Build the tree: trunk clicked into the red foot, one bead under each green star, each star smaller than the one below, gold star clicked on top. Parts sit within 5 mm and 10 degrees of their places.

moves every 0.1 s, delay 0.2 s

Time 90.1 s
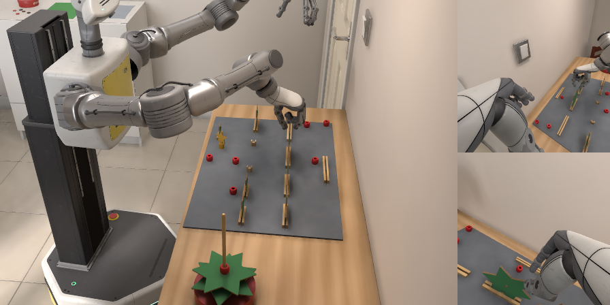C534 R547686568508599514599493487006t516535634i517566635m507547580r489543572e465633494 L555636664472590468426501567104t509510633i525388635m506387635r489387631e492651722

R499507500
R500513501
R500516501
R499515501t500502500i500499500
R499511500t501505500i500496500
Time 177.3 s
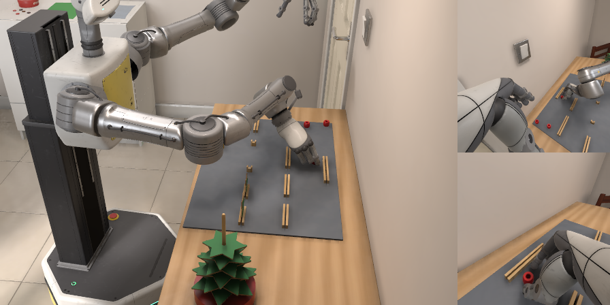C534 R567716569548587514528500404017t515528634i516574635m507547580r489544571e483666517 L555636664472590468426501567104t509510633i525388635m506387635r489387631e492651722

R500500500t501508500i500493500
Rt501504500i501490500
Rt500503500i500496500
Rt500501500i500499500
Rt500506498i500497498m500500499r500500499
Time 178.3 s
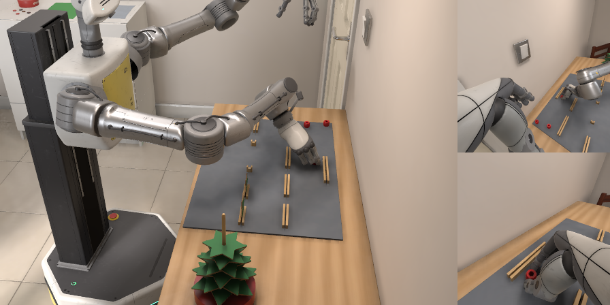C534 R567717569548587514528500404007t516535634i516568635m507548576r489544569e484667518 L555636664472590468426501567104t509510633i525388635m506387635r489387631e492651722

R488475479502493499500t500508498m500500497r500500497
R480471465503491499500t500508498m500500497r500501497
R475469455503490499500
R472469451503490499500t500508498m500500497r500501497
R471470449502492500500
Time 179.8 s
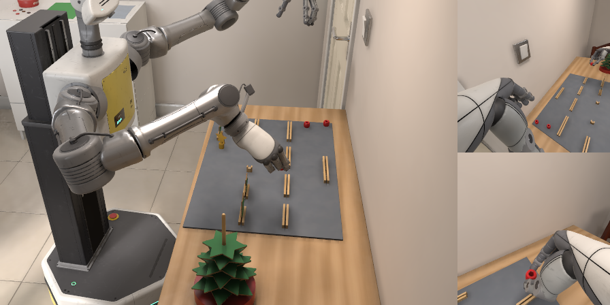C534 R532676503543584534557504418007t516535634i516567635m507549568r489546561e425646462 L555636664472590468426501567104t509510633i525388635m506387635r489387631e492651722

R471477449
R470477449499499500500
R470478448499499500500
R470479448498499501500
R470480448498500501500
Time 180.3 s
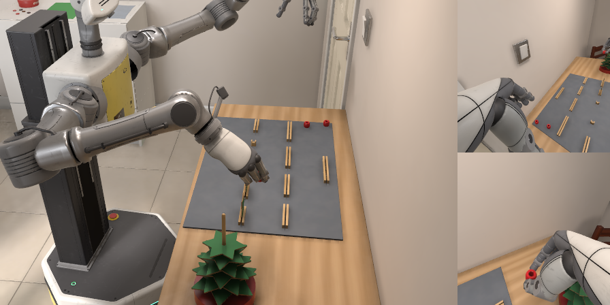C534 R518665478542584534559503420007t516535634i516567635m507549568r489546561e399640458 L554636664472590468426501567104t509510633i525388635m506387635r489387631e492651722

R471482449498501501500
R472484451498501500500
R476489459498501500500
R481495469498501501500
R489503483498501501500
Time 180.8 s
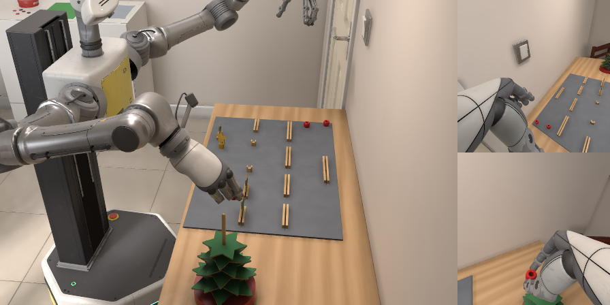C534 R502655447541586531559501420007t516535634i516567635m507549568r489546561e383635460 L554636664472590468426501567104t509510633i525388635m506387635r489387631e492651722

R495509494499501500500
R498507500
hold
hold
hold
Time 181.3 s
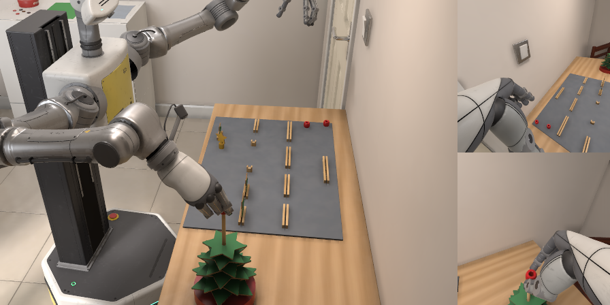C534 R498657440541587529559500419007t516535634i516567635m507549568r489546561e378633461 L555636663472590468426500567104t509510633i525388635m506387635r489387631e492651722

hold
hold
R500499502
hold
R499499502
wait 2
R499500501
R499502501
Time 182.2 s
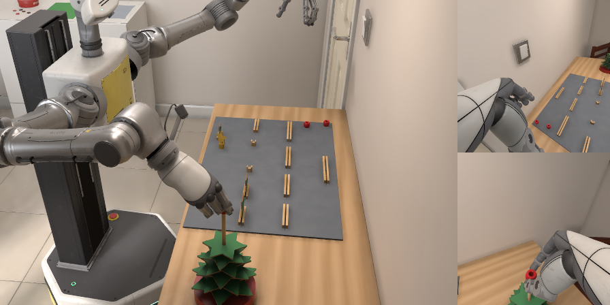C534 R498657440541587529559500419007t516535634i516567635m507549568r489546561e378633461 L554636664472590468426500567104t509510633i525388635m506387635r489387631e492651722

R499504501
R498506501
R499507501
R499508501
R499515501
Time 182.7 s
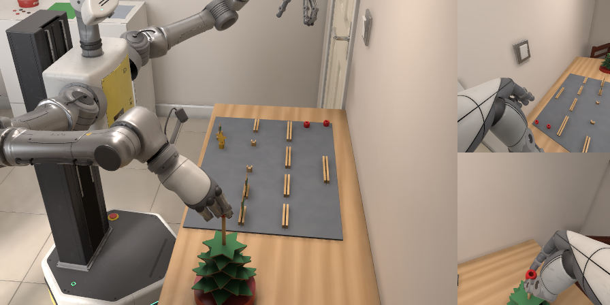C534 R498660440541587529558500419007t516535634i516567635m507549568r489546561e378633461 L555636664472590468426500567104t509510633i525388635m506387635r489387631e492651722

R499521501
R499527501
R499529501
R499524501
R499517500
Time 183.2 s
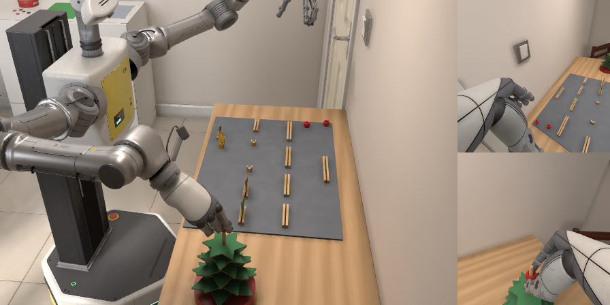C534 R498669440540587529559500419007t516535634i516567635m507549568r489546561e377633462 L554636664472590468426501567104t509510633i525388635m506387635r489387631e492651722

R499511501
R499509501t501506498i501494498r500501500
R499505501t500502500i500498500r500501500
R499501501t500499500i500501500r500499500
Rr500499500
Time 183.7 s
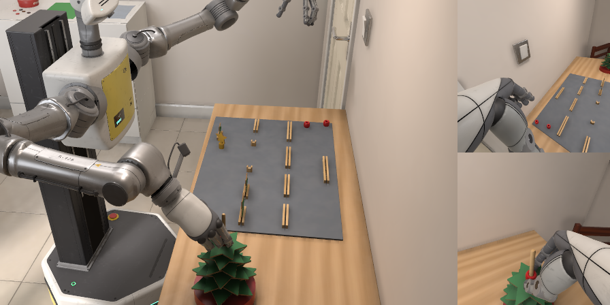C534 R498680440540587529559500419007t516535634i517568635m507549568r489546561e376634461 L554636664472590468426501567104t509510633i525388635m506387635r489387631e492651722

Rt500499500i500501500
R499499500t500499500i500501500
Rt500497500i500503500
hold
Rt500497500m500500502r500499502
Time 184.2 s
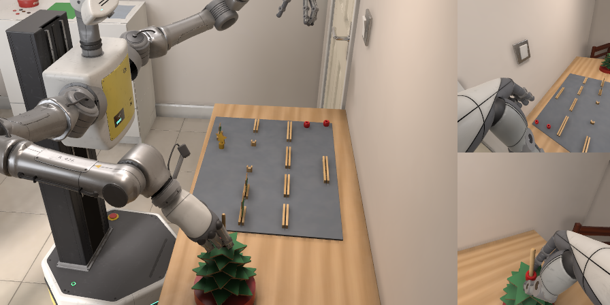C534 R498680440541587529558500419011t516532634i516570635m507549568r489546561e376634461 L554636664472590468426501567104t509510633i525388635m506387635r489387631e492651722

Rm500499506r500499506
R498498501m499499506r500498507
R494493498t500499500m499500505r500499506
R488488495t501502500i500498500m499499507r500499505
R481484499497499500500t501505500i500495500
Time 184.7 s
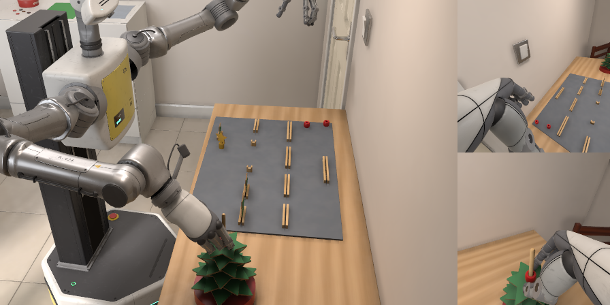C534 R498680440541587529559500419014t515529634i516572635m507548573r489544567e376634461 L555636663472590468426500567104t509510633i525388635m506387635r489387631e492651722

R477485507494497500500r500500502
R479490522491494501500t500502499i500497499
R484498534490492502500t501506498i501493498m500501498r500501498e484491509
R493505543490490503500t500499500i499500500m500501501r500500501
R500510548491488504500t500502500i500497500m500500501r500500499
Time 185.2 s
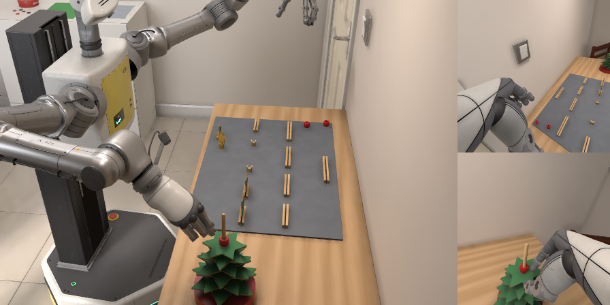C534 R489674443539589524562493422007t516534634i517568635m506547579r489543571e367627466 L554635663472590468426501567104t509510633i525388635m506387635r489387631e492651722

R508514552492486505500t500505499i501495499m500500497r500500497
R515517555493483505500t500506499i501493498m500500496r500500497
R521520556494481505500t499497501i499503501m500500502r500500502
R525521554496480505500t499495502m500500502
R529521552497479505500m500500502
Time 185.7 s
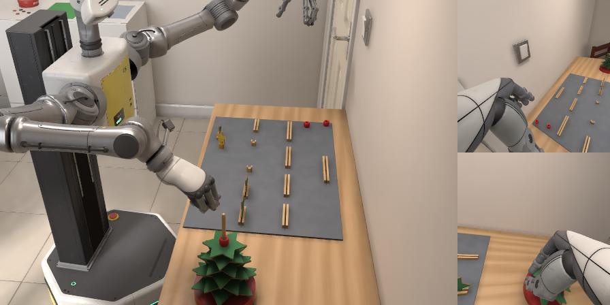C534 R491682471527595515581486444000t517540633i518560633m507547576r489544568e369628466 L554636664472590468426500567104t509510633i525388635m506387635r489387631e492651722

R531521548498479505500m500500501
R528519539499481504500
R523516530500483503500e541523494
R516512520500488502500
R509509511500493501500
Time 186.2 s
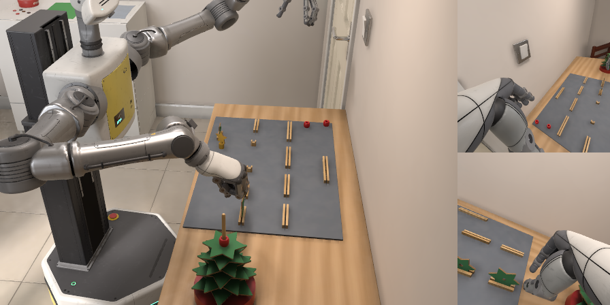C534 R505693496512598518597492478006t516534635i517566636m507547580r489544571e393643457 L555636663472590468426500567104t509510633i525388635m506387635r489387631e492651722

R503505505
hold
R499499500
hold
hold
hold
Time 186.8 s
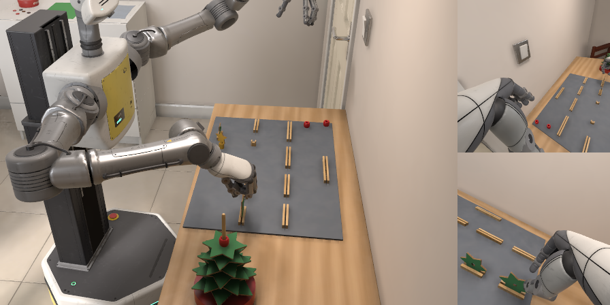C534 R509697501509598519599494487006t516534635i517566636m507547580r489544571e401648456 L554636664472590468426501567104t509510633i525388635m506387635r489387631e492651722

R499499500
R499499499
hold
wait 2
R499506502
R500513503
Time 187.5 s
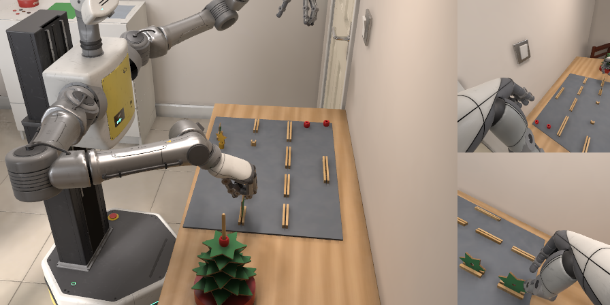C534 R509697500509598519599494487006t516534635i517566636m507547580r489544571e401648456 L555636664472590468426501567104t509510633i525388635m506387635r489387631e492651722

R500516502
R500515502t500503500i500498500
R500510502t501506500i501495500
R500505501500500499500t501506500i501495500
R499502500t501506500i501495500
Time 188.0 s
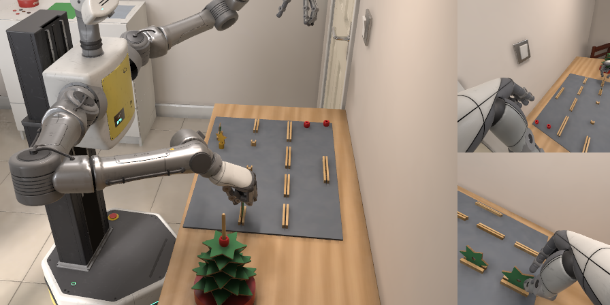C534 R509704501509598519599494487004t516536635i517565636m507547580r489544571e402650456 L555636664472590468426501567104t509510633i525388635m506387635r489387631e492651722

R499501500t501505500i500495500
R499500501t501505500i500495500
R499500501t500501499
Rt501511495i502488495m500500499r500500498
Rt502521491i504479490m500500496r500500497
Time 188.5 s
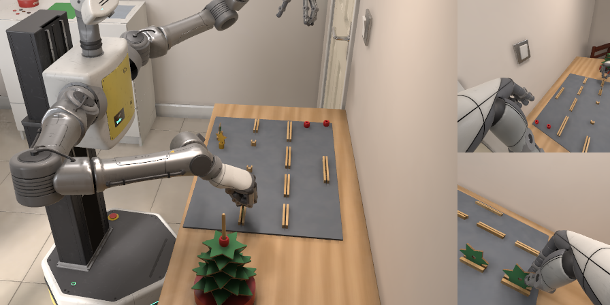C534 R510705501509598519599493487000t517543635i517559636m507547580r489544571e402651456 L554636664472590468426501567104t509510633i525388635m506387635r489387631e492651722

Rt503529487i505474486r500500497
Rt503527488m500500497r500500497
R499497500t503527488m500500497r500500497
R499491500t503526488m500500497r500500497
R498485500501501500500t503526488m500500497r500500497
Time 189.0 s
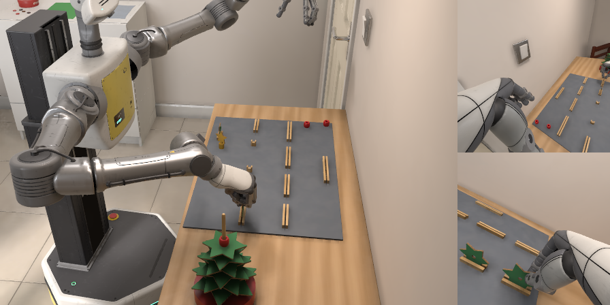C534 R509705501509598519599493487000t518545634i518557635m507547576r489544567e402651456 L555636664472590468426501567104t509510633i525388635m506387635r489387631e492651722

R495482496507507503500t503526488m500500497r500501497
R491481491513514505500t503526488m500500497r500501497
R486479484518519507500t503526488m500500497r500501497
R481477479521521508500t503526488m500501497r500501498
R479475474522522508500t503526488
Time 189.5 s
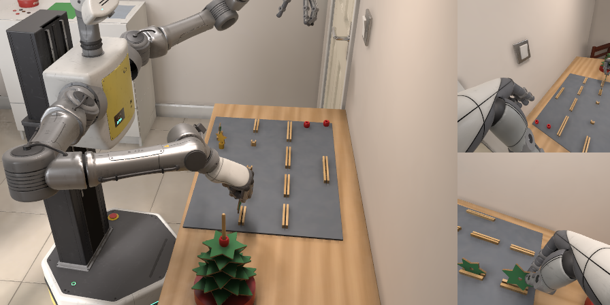C534 R507697499508595531596501472000t518545634i518557635m507547571r489545562e399648456 L555636664472590468426501567104t509510633i525388635m506387635r489387631e492651722

R479474471523523508500t503526488m500501498r500502499
R480473468523523508500t503526488
R481474465523522508500t503526488
R482475464523521508500t503526488
R484476464523521508500t503526488
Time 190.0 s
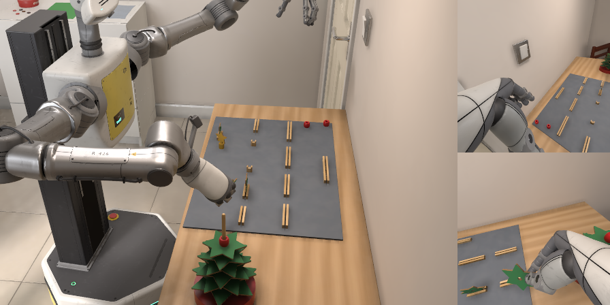C534 R497683485514576563575534442000t518545634i518557635m507548568r489547560e384639459 L554636664472590468426501567104t509510633i525388635m506387635r489387631e492651722

R486478463523521508500t503526488
R487478462523521508500t503526488
R489480463523520508500t503526488
R491482463523520508500t503526488
R494484464523520509500t503526488
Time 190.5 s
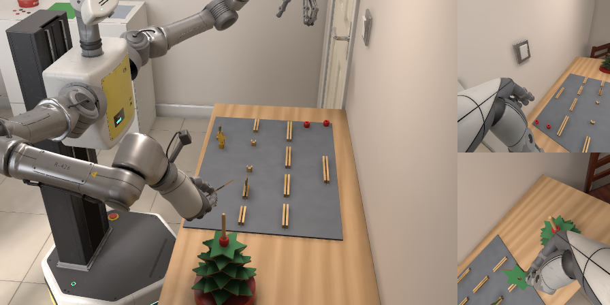C534 R491669465534548581542569441000t518545634i518557635m507549567r489547560e377634461 L554636664472590468426501567104t509510633i525388635m506387635r489387631e492651722

R496485465523520509500t503526488
R498488468523520509500t503526488
R499490471523520509500t503526488
R501493476522519509500t503526488
R502497482520517508500t503526488
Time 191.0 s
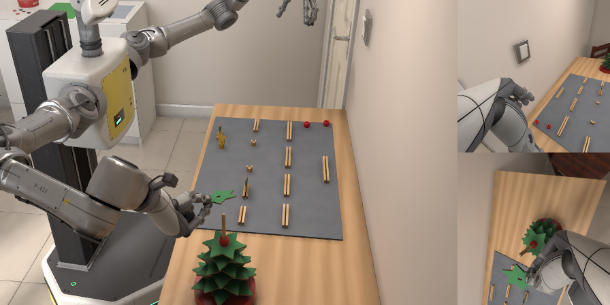C534 R490660445560520578509594468000t518545634i518557635m507549567r489547560e381638459 L555636663472590468426501567104t509510633i525388635m506387635r489387631e492651722

R501502490514511505500t503526488
R500506497508506503500t503526488
R499505500t503526488
Rt503526488
Rt503526488
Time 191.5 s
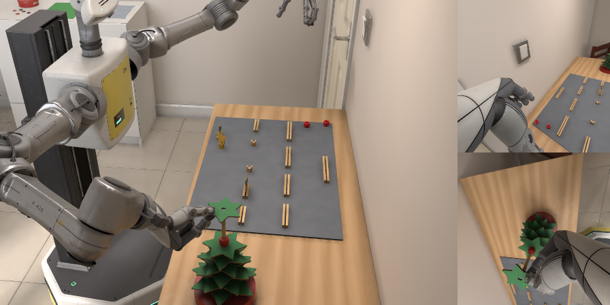C534 R491661437574508566494600495000t518545634i518557635m507549567r489547560e385642458 L554636663472590468426500567104t509510633i525388635m506387635r489387631e492651722

Rt503526488
Rt503526488
Rt503526488
R499498503t503526488
Rt503526488
Rt503526488
Rt503526488
Rt503526488
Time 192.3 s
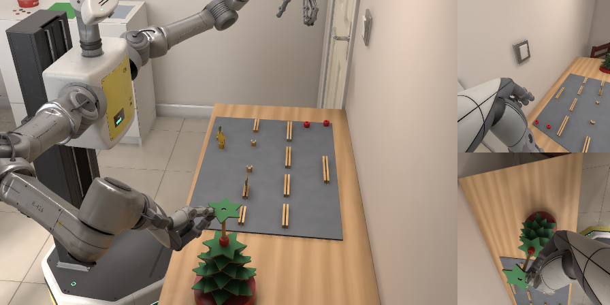C534 R491661437574508566494600495000t518545634i518557635m507549567r489547560e385642458 L554636663472590468426500567104t509510633i525388635m506387635r489387631e492651722

Rt503526488
R499499501t504526488
R499501501t504526488
R499504501t504526488
R498506501t504526488
R498507501t504526488
R499506501t504526488
R499504501t504526488
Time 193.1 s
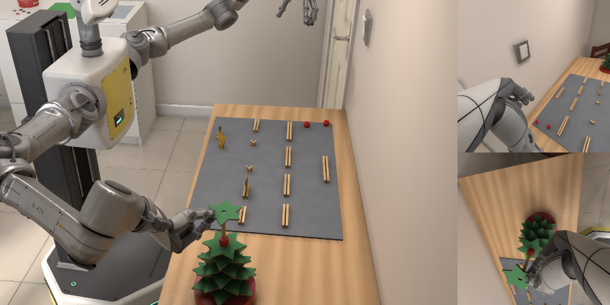C534 R491663437574508566494600495000t518545634i518557635m507549567r489547560e384642458 L555636663472590468426500567104t509510633i525388635m506387635r489387631e492651722

Rt504526488
Rt504526488
Rt504526488
Rt504526488
R499506501t504526488
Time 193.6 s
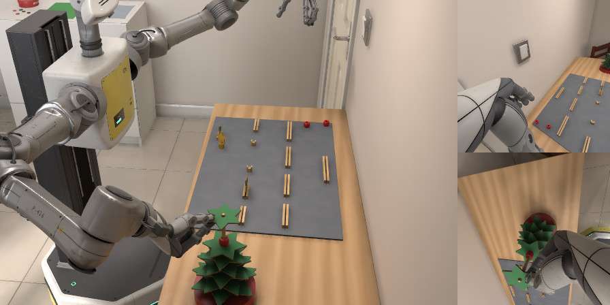C534 R491665437574508566494600495000t518545634i518557635m507549567r489547560e384642458 L554636663472590468426500567104t509510633i525388635m506387635r489387631e492651722

R499518501t504526488
R499525501t504526488
R499522501t504526488
R499516501t504526488
R499512501t504526488
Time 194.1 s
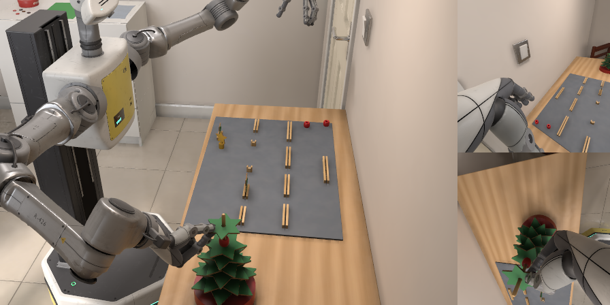C534 R491673437574508567494600495000t518545634i518557635m507549567r489547560e383643458 L554636663472590468426500567104t509510633i525388635m506387635r489387631e492651722

R498508501t502513495i502486494
R499503501t500501500i500499500
R499500501t500499500i500501500
hold
Rt500500499i500500499
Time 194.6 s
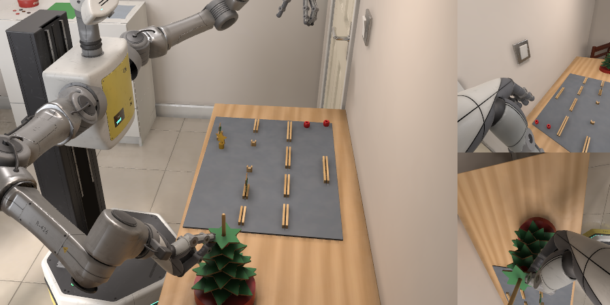C534 R491678437574508566494600495000t517543634i518559636m507549567r489547560e383644457 L554636663472590468426500567104t509510633i525388635m506387635r489387631e492651722

Rt500499500i500500499
Rt499495500i499504500m500500501
Rt499494500i499506500m500500502r500498505
Ri499505500m500499508
Ri499502500m500499505r500499506
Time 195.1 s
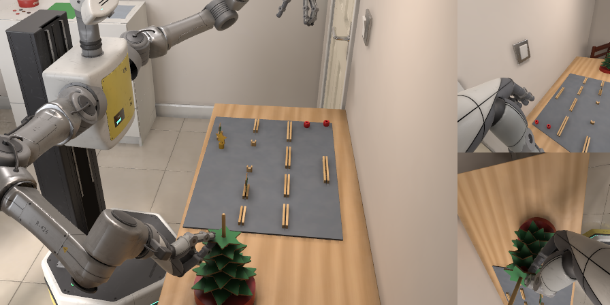C534 R491678437574508566494600495000t517540634i518562635m507549568r489547560e383644457 L554636663472590468426500567104t509510633i525388635m506387635r489387631e492651722

Rm500499507r500499506
R496499500t499496500i499504500m500500506r500499505
R490498496t499492500i500507500r500499504
R483495494t499492500i500508500r500499502
R478491494m500500501
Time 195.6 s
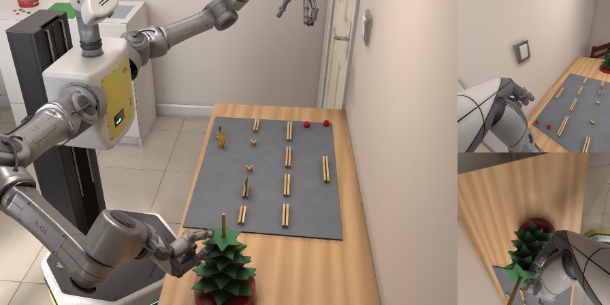C534 R490678437574508566494600495007t516534634i517567635m507547578r489544570e383644457 L555636663472590468426500567104t509510633i525388635m506387635r489387631e492651722

R478489502499499499500
R483489516497496498500
R491490531495493497500
R500492542493490496500e488486508
R507494548491487494500
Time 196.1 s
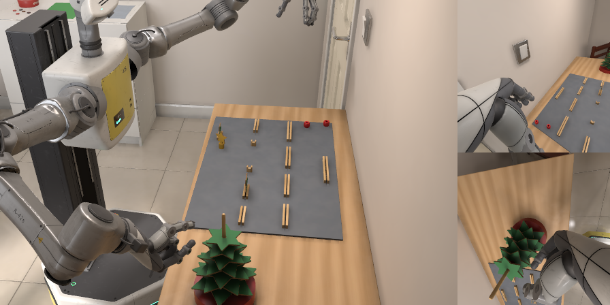C534 R481674439572509569496600491017t515528634i517574635m507547580r489543571e376636461 L554636663472590468426500567104t509510633i525388635m506387635r489387631e492651722

R512496552490485493500
R515498555490485493500
R518499557490485492500
R521501557490485492500
R523502557490486492500
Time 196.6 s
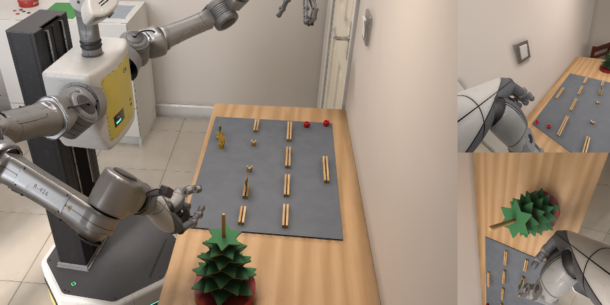C534 R484672463557513581510597477017t515528634i517574635m507547580r489543571e372630464 L554636663472590468426500567104t509510633i525388635m506387635r489387631e492651722

R525502556490486491500
R526503556490486491500
R527504556490487492500
R527504555490487491500e540526489
R528504554490487491500
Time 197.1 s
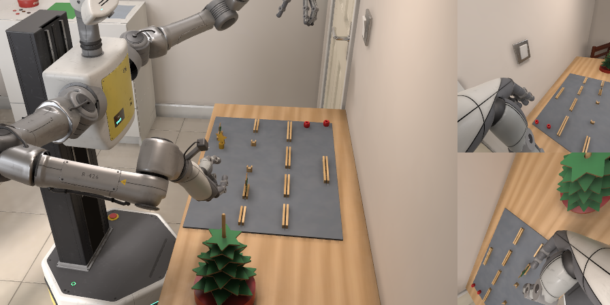C534 R497675498534523591535587465017t515528634i517574635m507547580r489543571e381638459 L554636664472591468426500567104t509510633i525388635m506387635r489387631e492651722

R529505555490488491500
R530506554491488491500
R530506554491488491500
R530507553490488491500e558514509
R530508553490488491500e560510515
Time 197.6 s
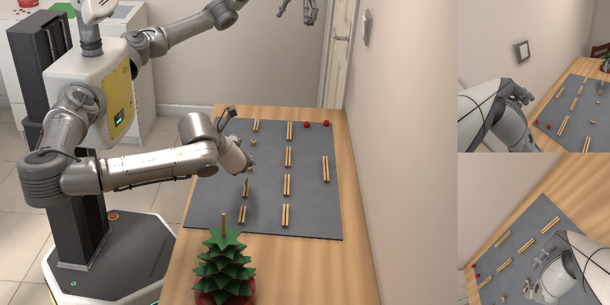C534 R511678524518534592556574462017t515528634i517574635m507547580r489543571e406651456 L555636664472591468426500567104t509510633i525388635m506387635r489387631e492651722

R531508552490488490500e559509519
R532509551490489490500
R533510551490489490500
R532511552490489490500
R533512551489489490500
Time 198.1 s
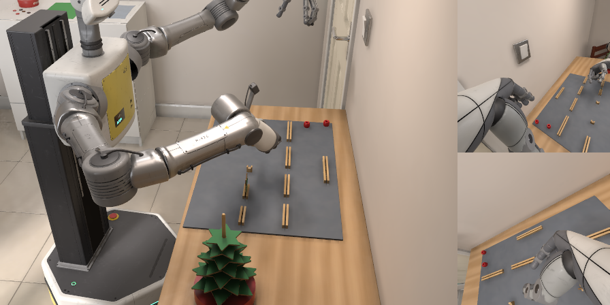C534 R529684556503550587578553467017t515528634i517574635m507547580r489543571e436657465 L555636664472591468426500567104t509510633i525388635m506387635r489387631e492651722

R533512550489489490500
R533513549489489489500
R533513549489489489500
R533514548488489489500e540500548
R534516548488489488500e537500551
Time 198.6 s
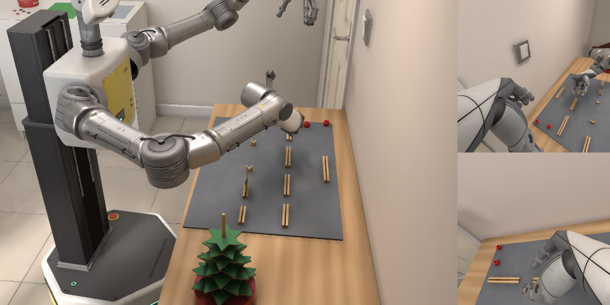C534 R546691583495566575592531479017t515528634i517574635m507547580r489543571e463660485 L555636664472590468426500567104t509510633i525388635m506387635r489387631e492651722

R533518547488489488500
R531520545487489488500
R527520541488490488500
R522521534490492490500
R514519524494495493500
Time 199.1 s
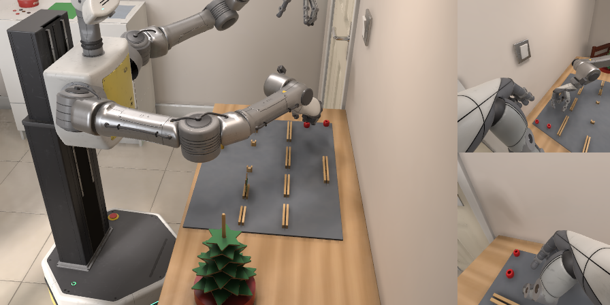C534 R564701609495582557600508497017t515528634i517574635m507547580r489543571e482661512 L555636664472590468426501567104t509510633i525388635m506387635r489387631e492651722

R507517515497499496500
R502512508
R500506502
R499501499500500500500
hold
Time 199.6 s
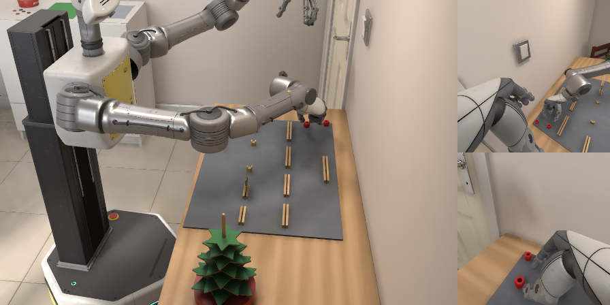C534 R569710620499587550600500503017t515528634i517574635m507547580r489543571e487665528 L555636664472590468426501567104t509510633i525388635m506387635r489387631e492651722

hold
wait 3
R498499497
hold
hold
hold
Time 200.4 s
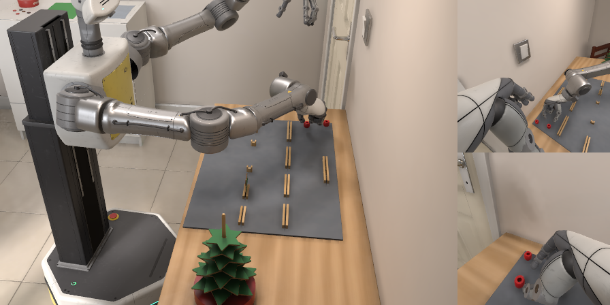C534 R569710619498587550600500503017t515528634i517574635m507547580r489543571e487665527 L555636664472590468426501567104t509510633i525388635m506387635r489387631e492651722

R498505505
R497510510
R498512512
R498512511
R498509508
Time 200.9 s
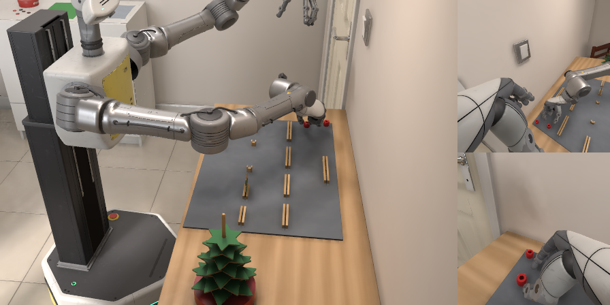C534 R569713621498587550600500503017t515528634i517574635m507547580r489543571e487666529 L555636664472590468426501567104t509510633i525388635m506387635r489387631e492651722

R499504504t500501500i499499500
R499501502t501505500i500496500
Rt501508500i500492500
R498499500t502509500i501490500
Rt500502499i500497499r500500499
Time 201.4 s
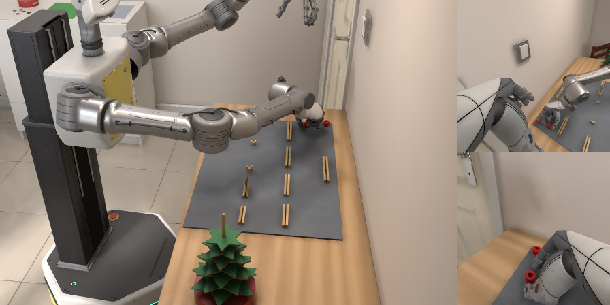C534 R569717625498587550600500503015t515529634i516573635m507547580r489543571e488668532 L555636664472590468426501567104t509510633i525388635m506387635r489387631e492651722

Rt500505498i501494497m500500497r500500497
Rt500507498i501493497
Rt501507498m500500496r500500497
Rt500507498m500500497r500500497
R498497499t500507498m500500497r500500497
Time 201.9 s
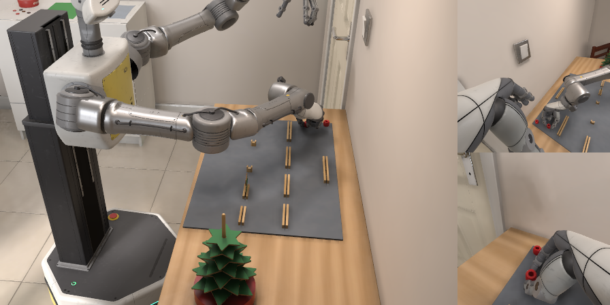C534 R569717625498587550600500503008t516534634i517567635m507547578r489543569e488668532 L555636664472590468426501567104t509510633i525388635m506387635r489387631e492651722

R498491497t500507499m500500497r500500497
R496483493500501500500t500507499m500500497r500501497
R491478481500505500500
R485475466500508499500t500507498m500500497r500501497
R480474455500510499500
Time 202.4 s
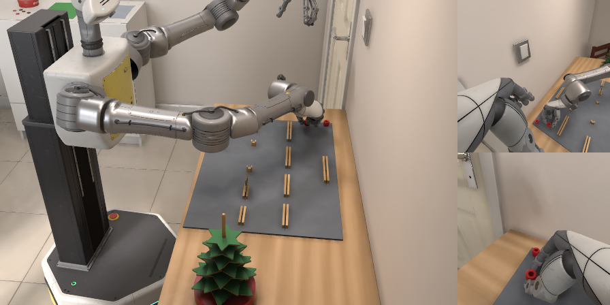C534 R568714624499587550600500502007t516534634i517567635m507548573r489544564e488666531 L555636664472590468426501567104t509510633i525388635m506387635r489387631e492651722

R478475448500512500500t500507498m500500497r500501498
R477477445500512501500
R476478445500512501500t500506498m500501498r500502499
R476478444500512501500
R476479444500511501500
